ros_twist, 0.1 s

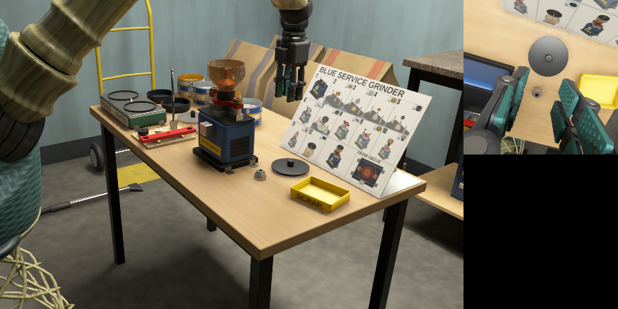R 827 -264 239, 0 1 -100, -15 -99 -1, 39. Base. Camera -153 -1059 611, 63 66 -41, 73 -68 2

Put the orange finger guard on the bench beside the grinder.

twist: {linear: {x: -0.052, y: 0.115, z: 0.253}, angular: {x: 0.00, y: 0.00, z: 0.00}}
gripper: {position: 0.038}
cmd_vel: {linear: {x: 0.000, y: 0.000}, angular: {z: 0.00}}
